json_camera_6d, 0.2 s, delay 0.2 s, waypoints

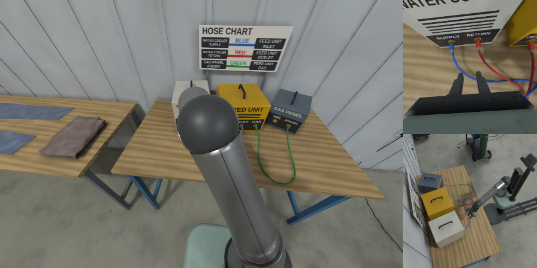R -39 -41 772, -2 37 93, 100 -3 4, 30. Camera 1516, 0 -70 -71
{"arm": {"position": [-0.039, -0.041, 0.772], "rotation": [-0.039, -0.930, 0.364, 0.999, -0.028, 0.037], "gripper": 0.030}}

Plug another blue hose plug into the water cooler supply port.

{"arm": {"position": [-0.014, -0.032, 0.732], "rotation": [-0.042, -0.923, 0.381, 0.999, -0.033, 0.032], "gripper": 0.030}}
